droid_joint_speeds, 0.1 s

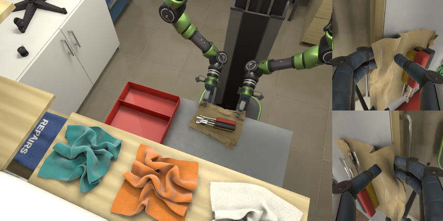R joints -84 -29 83 -82 -76 -54, 280 -109 19, 58 3 -81, -81 2 -58, 19, tips 0 -18 145, 12 18 147, -12 18 147. L joints -87 -23 78 -81 -80 -54, 280 67 17, 61 -2 -79, 79 2 61, 21, tips 0 19 145, 12 -18 146, -12 -19 146. Torso joints 796. Base. Camera 951 33 1183, -42 -24 -88, -38 92 -8

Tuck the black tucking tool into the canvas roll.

[0.01, -0.03, 0.06, 0.00, 0.01, -0.04, 0.91, 0.000, 0.012, 0.000, 0.000, -0.013, 0.000, 0.000, -0.014, 0.001, 0.04, -0.05, 0.13, 0.04, 0.05, -0.10, 0.89, 0.000, -0.012, -0.003, 0.000, 0.022, 0.000, 0.000, 0.018, -0.002, 0.000, 0.000, 0.000, 0.00]
